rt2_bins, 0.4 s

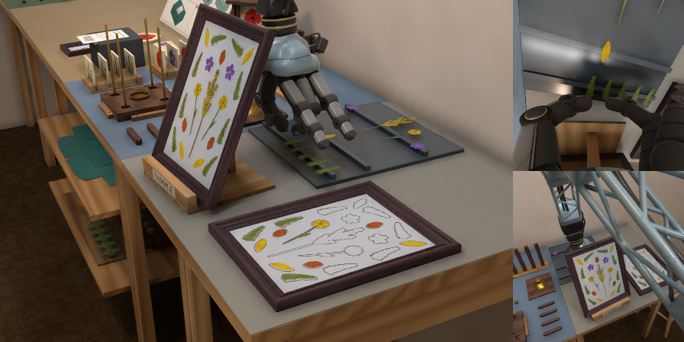R 720 107 48, 3 -12 -99, 26 -96 12, 20, tips 0 -22 158, 30 123 158, 0 21 160, -30 125 157. Camera 252 -1013 560, 30 85 -44, 93 -36 -4

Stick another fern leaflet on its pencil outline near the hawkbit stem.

0 122 136 119 126 127 121 222 128 128 128 128 128 128 128 128 128 128 128 128
